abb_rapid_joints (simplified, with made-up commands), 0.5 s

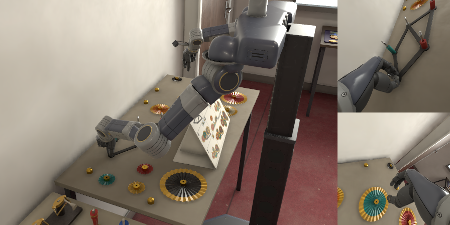R joints 83 83 -104 100 42 -72 87, 446 -479 1004, 0 0 -100, 55 -84 0, 27, tips 15 26 124, 24 68 125, 6 68 125, -10 40 66, -21 39 59. L joints 40 51 -88 57 81 -40 -43, 566 152 820, 0 0 -100, -64 77 0, 10, tips 16 -33 124, 24 -58 125, 6 -58 125, -10 -43 56, -22 -42 51. Torso joints 685. Base. Camera -148 1169 1735, 34 -79 -50, -92 -39 0
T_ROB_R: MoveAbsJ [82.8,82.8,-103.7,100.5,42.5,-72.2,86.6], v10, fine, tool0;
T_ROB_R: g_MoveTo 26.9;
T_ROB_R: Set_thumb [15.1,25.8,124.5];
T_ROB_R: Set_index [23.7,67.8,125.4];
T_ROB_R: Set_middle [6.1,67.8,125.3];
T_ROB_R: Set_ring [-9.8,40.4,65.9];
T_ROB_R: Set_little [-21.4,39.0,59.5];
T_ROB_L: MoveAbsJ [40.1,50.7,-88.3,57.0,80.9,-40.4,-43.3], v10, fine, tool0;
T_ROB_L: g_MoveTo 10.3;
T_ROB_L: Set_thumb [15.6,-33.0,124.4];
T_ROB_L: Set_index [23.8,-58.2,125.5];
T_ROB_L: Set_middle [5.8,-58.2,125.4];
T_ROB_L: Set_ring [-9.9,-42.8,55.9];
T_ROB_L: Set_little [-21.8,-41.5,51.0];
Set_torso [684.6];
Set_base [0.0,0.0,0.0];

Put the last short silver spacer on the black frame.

T_ROB_R: g_MoveTo 27.4;
T_ROB_R: Set_thumb [15.3,25.9,124.5];
T_ROB_R: Set_index [23.7,67.6,125.4];
T_ROB_R: Set_middle [6.0,67.1,125.3];
T_ROB_R: Set_ring [-9.9,40.4,65.1];
T_ROB_R: Set_little [-20.8,39.2,58.9];
T_ROB_L: MoveAbsJ [40.0,50.7,-88.3,56.9,80.9,-40.4,-43.4], v10, fine, tool0;
T_ROB_L: g_MoveTo 34.4;
T_ROB_L: Set_thumb [15.5,-22.3,124.2];
T_ROB_L: Set_index [23.6,-73.4,125.1];
T_ROB_L: Set_middle [5.8,-73.5,125.2];
T_ROB_L: Set_ring [-9.9,-42.3,59.4];
T_ROB_L: Set_little [-21.8,-41.0,54.0];
